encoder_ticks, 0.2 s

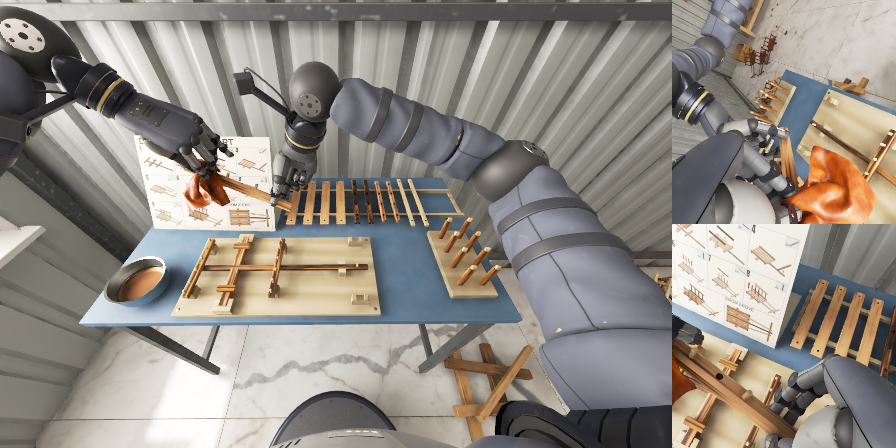R joints 92 17 -73 93 84 -86 92, 502 73 276, -39 44 -81, 89 -5 -45, 12, tips 15 33 124, 25 60 125, 5 59 126, -10 43 56, -22 42 51. L joints 87 50 -56 91 117 -92 -70, 521 199 337, 32 -11 -94, 38 93 2, 0, tips 15 -38 125, 22 -51 126, 5 -49 125, -12 -46 122, -28 -88 110. Torso joints 666. Base. Camera 130 -10 578, 68 -8 -73, -11 -99 0
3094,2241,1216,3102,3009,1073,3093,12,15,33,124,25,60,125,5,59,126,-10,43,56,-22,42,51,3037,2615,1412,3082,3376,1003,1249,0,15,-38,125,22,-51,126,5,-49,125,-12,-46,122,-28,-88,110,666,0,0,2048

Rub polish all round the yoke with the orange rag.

3128,2240,1184,3147,2939,1086,3128,0,14,52,117,23,49,121,5,51,122,-10,42,56,-21,42,51,3053,2607,1409,3009,3382,958,1222,0,18,-68,111,19,-32,117,5,-41,122,-12,-47,122,-28,-89,110,668,0,0,2048
